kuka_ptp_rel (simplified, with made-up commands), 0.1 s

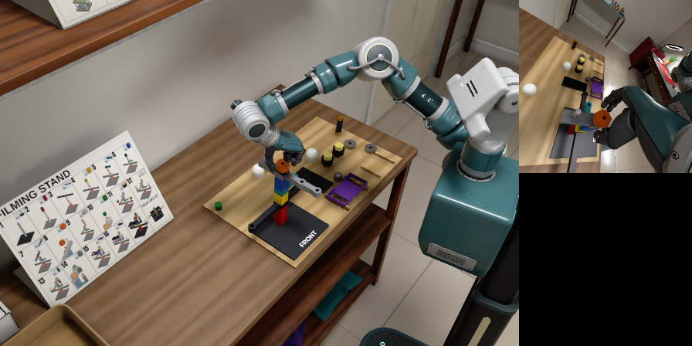R joints 124 -4 -130 71 135 -106 173, 505 12 247, 0 0 -100, -49 -87 0, 46, tips 15 16 124, 24 77 125, 6 78 125, -10 40 62, -22 40 55. Torso joints 661. Base. Camera 53 933 1179, 36 -63 -69, -87 -50 1

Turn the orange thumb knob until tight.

PTP_REL {A1 0.09, A2 1.75, A3 3.33, A4 4.39, A5 -6.97, A6 0.90, A7 -5.76}
GRIP(46.2)
SET_little({little_x 0.0, little_y 0.4, little_z 0.9})
